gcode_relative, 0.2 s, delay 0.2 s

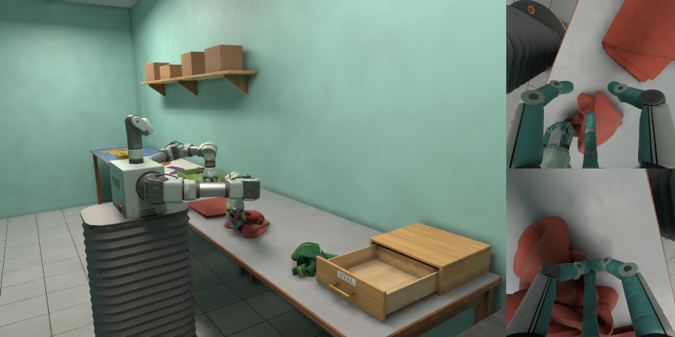R 468 -66 43, 0 0 -100, -50 87 0, 0, tips 0 -7 142, 8 3 142, -6 2 142. L 451 166 165, 0 0 -100, 50 87 0, 60, tips 0 38 146, 33 -19 147, -33 -19 147. Base. Camera -366 -1632 691, 51 84 -20, 85 -52 -3

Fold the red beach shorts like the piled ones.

T1 G91 G1 X0.4 Y-0.1 Z2.1 A0.0 B0.0 C0.0 S26.0
T2 G91 G1 X0.0 Y0.0 Z0.0 A0.0 B0.0 C0.0 S59.9
